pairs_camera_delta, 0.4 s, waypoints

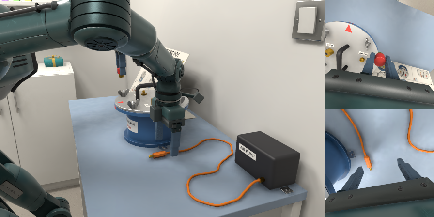R 10 97 761, -3 93 36, 42 34 -84, 89. L -149 -135 977, 0 95 32, -41 -29 86, 26. Base. Camera 402, 0 -95 -32

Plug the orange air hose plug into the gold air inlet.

R: position x=+0 y=+0 z=+0 | L: position x=+67 y=+12 z=-18 rotation rx=+0.0 ry=-30.1 rz=-10.1 grip=-8 | base forward=+0 left=+0 turn_left=+0.0
